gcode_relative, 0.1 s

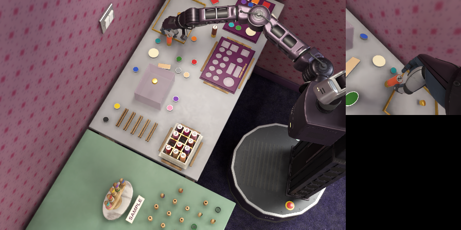R 680 -324 85, 0 0 -100, 99 -17 0, 23, tips 13 15 105, 13 64 106, 6 37 62, -9 33 56, -18 33 50. Base. Camera 474 688 1801, 6 -35 -94, -98 -21 2

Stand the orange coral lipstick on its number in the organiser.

G91 G1 X0.3 Y0.3 Z-2.3 A-0.3 B0.5 C-0.5 S14.9
